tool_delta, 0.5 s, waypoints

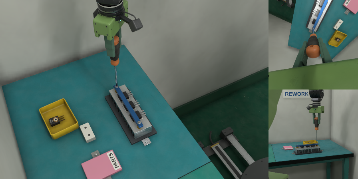R -62 548 610, 0 100 0, -39 0 -92, 31. Base. Camera 769, -1 76 65, 100 1 0

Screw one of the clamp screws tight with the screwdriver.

R500498499500500408470 B500500500
